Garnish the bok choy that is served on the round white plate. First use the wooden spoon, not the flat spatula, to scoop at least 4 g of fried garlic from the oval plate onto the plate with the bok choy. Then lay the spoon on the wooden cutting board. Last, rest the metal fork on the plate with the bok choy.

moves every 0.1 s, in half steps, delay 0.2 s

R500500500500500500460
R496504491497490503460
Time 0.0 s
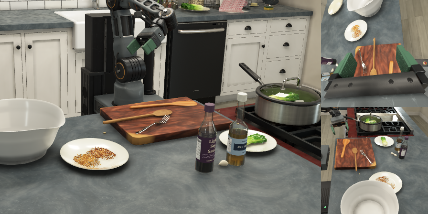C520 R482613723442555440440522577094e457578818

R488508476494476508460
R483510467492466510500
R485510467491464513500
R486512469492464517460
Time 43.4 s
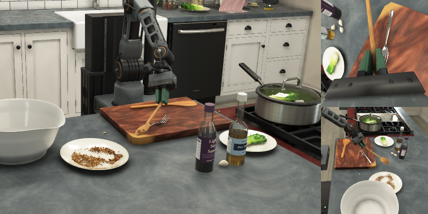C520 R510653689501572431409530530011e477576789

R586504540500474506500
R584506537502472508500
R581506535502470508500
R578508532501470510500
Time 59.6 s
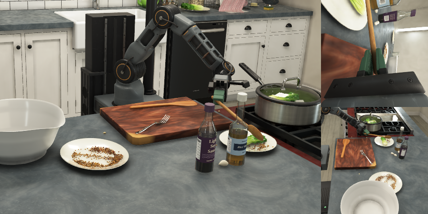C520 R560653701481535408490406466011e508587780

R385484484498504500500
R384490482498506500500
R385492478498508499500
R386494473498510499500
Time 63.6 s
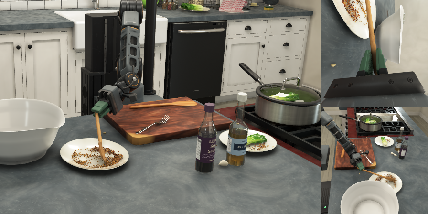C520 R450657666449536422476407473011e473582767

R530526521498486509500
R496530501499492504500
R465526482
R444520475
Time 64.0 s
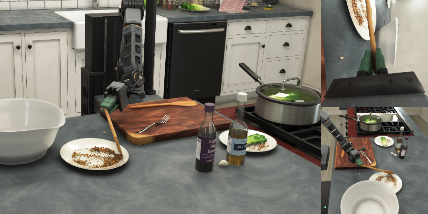C520 R457657671456531416486405472011e474580771

R449508478500502500500
R477480491500512498500
R506456507501522498500
R519454518505530495500
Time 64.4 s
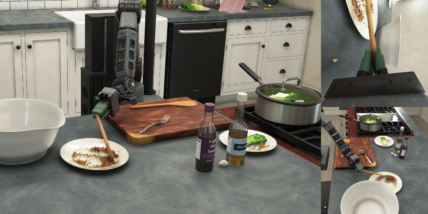C520 R448661667457531415487405472011e471583766

R513470517504534493500
R505486513504536493500
R501492512502536493500
R497498511502536491500
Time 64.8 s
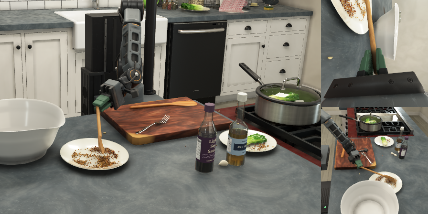C520 R450653669442535426478406473011e474581770

R496508507502534491500
R500528502502530493500
R508544498500526494500
R510536498
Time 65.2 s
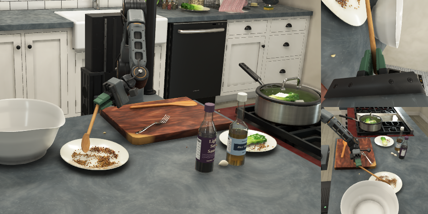C520 R450653672428540444466409479011e476582766

hold
R500500502502500500500
hold
hold
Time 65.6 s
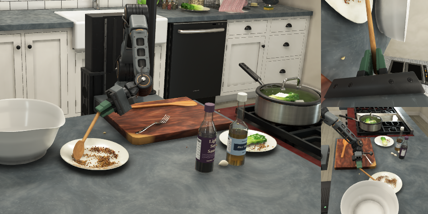C520 R451659671423542452461410483011e478586760

hold
R522498497502502500500
R544496493
R557498490
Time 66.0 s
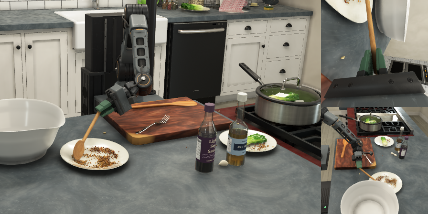C520 R451659671423543453461410482011e478586760

R555500488500500502500
R554500486
R556500486
R556500486
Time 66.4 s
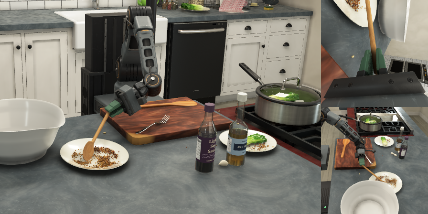C520 R461659670422543454461410482011e483588758

R550500487499500496500
R531502492496504484500
R514506499493508471500
R502506500491510463500
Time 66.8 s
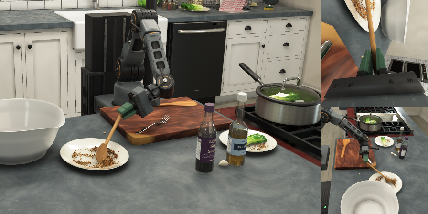C520 R471659667422543454461410482011e487590756

R500508500493510463500
R502508500493510463500
R502510500493512463500
R504510499493512463500
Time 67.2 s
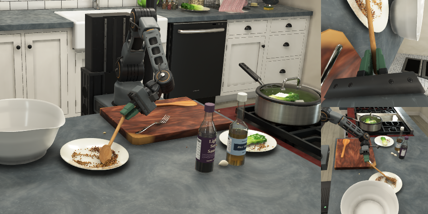C520 R474660667431558456440421491011e486589758

R504508499495510462500
R504508501495510462500
R504508501495510462500
R506508499495510462500
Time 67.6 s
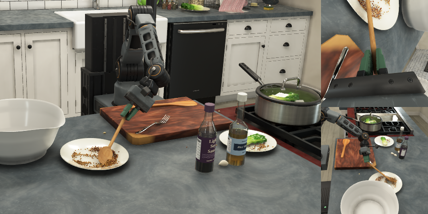C520 R475661666445571457420439501011e483587760

R506508499495510462500
R506506499495512462500
R508504500495512462500
R508504498493512463500
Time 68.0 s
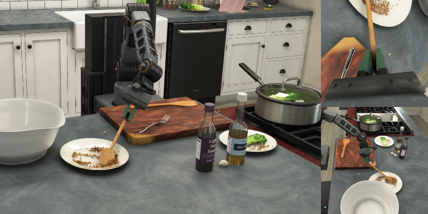C520 R476663666463582456408463510011e479585762

R508504498493510465500
R504502499496506476500
R502500500
hold
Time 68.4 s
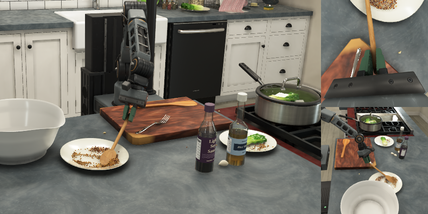C520 R477664666481586453402489519011e476584764

hold
R510492499495508489500
R523482500492516475500
R534474504488520470500
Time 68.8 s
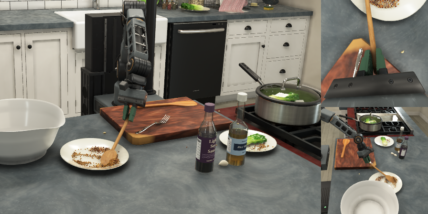C520 R478664666485587453402494520011e476583764

R544472510484518469500
R561470522482516471500
R577466534481512476500
R588470548486504485500
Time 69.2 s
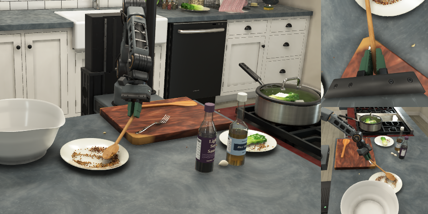C520 R484659667495585447406514532011e476581769

R591478557488498493500
R592484561491490498500
R590490564492486502500
R588494562495480505500
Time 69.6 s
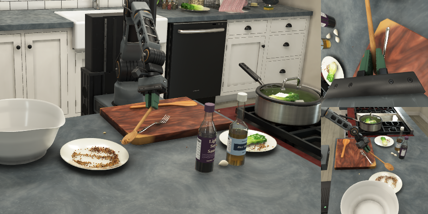C520 R501653676502579438410529533011e478578779

R586500561498476507500
R580502556500474506500
R577506553500472506500
R574506547500470508500
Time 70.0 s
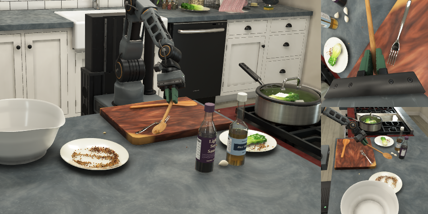C520 R520652689508576436406528520011e479576787

R572506542501468510500
R572504533501466512500
R570504524502466516500
R563504513501468520500
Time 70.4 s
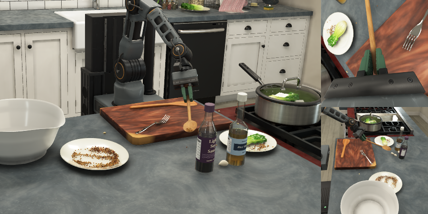C520 R535653699517577438402522501011e480576789

R555504505500470525500
R548504496501472527500
R543504489499474527500
R537504484496476526500
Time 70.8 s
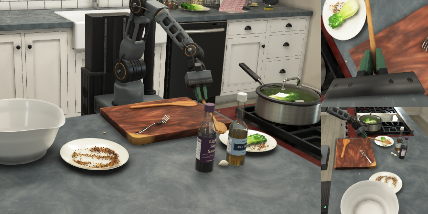C520 R549654703519580443403508478011e486578785

R531502484494478526500
R520500489491484529500
R507500494488490534500
R501498498485492537500
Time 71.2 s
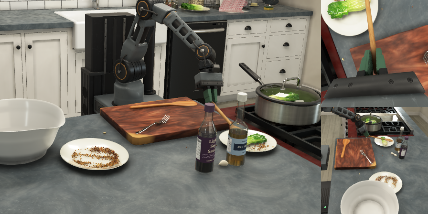C520 R557655700513582445408489461011e493580780

R500498498485492537500
R500500500487492536500
R500500500487492536500
R502498500487490536500
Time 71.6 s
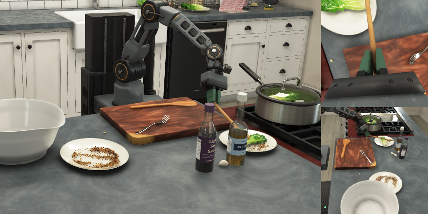C520 R558654699496578438418462458011e499583778

R502498500487490536500
R500498500487490536500
R502498500485490537500
R502498500484492535500
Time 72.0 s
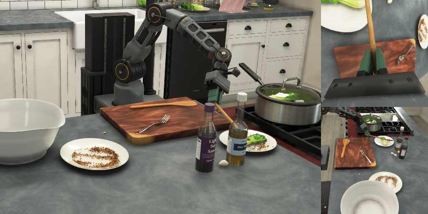C520 R558654699481569430433439457011e504585778

R502498500486492534500
R502498500487490536500
R502498500487490536500
R502498500487490536500
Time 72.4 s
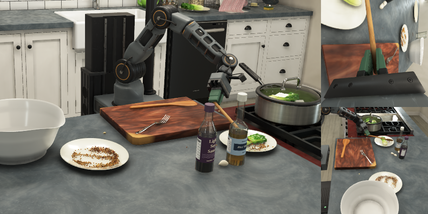C520 R558654699470555422455420461011e509588777

R502498500486492534500
R500500500491494523500
R500500500
hold
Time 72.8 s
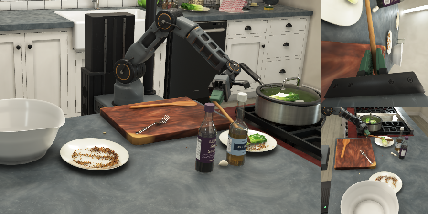C520 R559653699463538415480408467011e514591776

hold
hold
hold
hold
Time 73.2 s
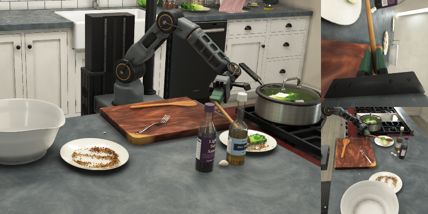C520 R559653699462536414484407468011e514592776

hold
R475484506499504502500
R448468513499508504500
R419458512501512506500
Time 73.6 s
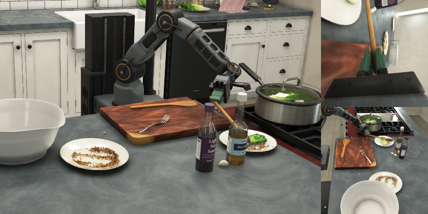C520 R559653699462536415484407468011e514592776

R404460506502518508500
R400466494502524510500
R403472483502528510500
R410480471502532510500
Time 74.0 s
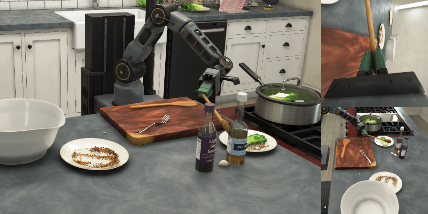C520 R544646701454535418485406469011e505585779

R417488459502534508500
R425494447504534507500
R428496436503536505500
R433500424500538502500
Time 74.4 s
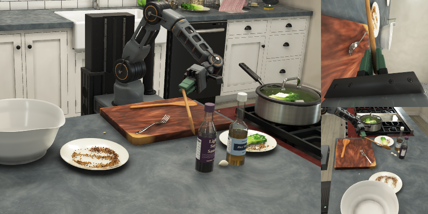C520 R525642696436533431484406470011e500584776

R437504415498538500500
R440510410495534497500
R443514407493532496500
R449520412493528496500
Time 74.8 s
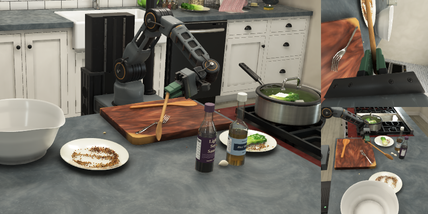C520 R511642680419533451478406474011e502591763

R457528418493524496500
R462536433493518498500
R470542448496512499500
R481544466500506500500
